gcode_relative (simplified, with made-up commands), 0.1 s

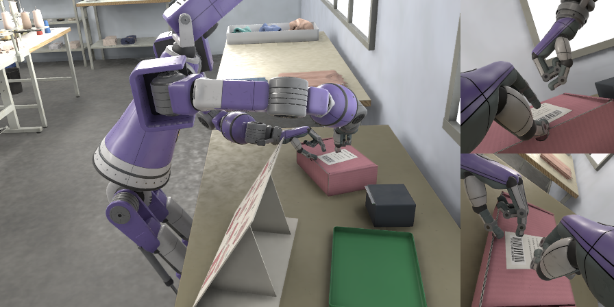R 552 -6 915, 1 3 -100, 12 99 3, 0, tips 23 61 107, 21 42 63, 6 40 64, -10 38 59. L 492 45 899, 68 -31 -67, -72 -10 -68, 11, tips 16 -30 123, 15 -66 126, 6 -44 74, -10 -40 66. Base. Camera 246 -1370 1579, -3 90 -43, 100 1 -5

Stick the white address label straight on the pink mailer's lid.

T2 G91 G1 X0.0 Y0.0 Z0.0 A0.0 B0.0 C0.0 S44.6
